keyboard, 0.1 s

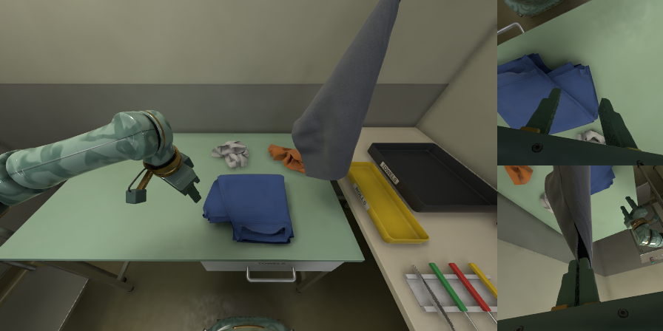R 249 -18 376, -66 71 24, -34 1 -94, 2. L -163 370 267, 9 99 13, -82 -1 58, 51. Base. Head 0 45. Camera 1378, 0 71 71, 100 0 0

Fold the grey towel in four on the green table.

-
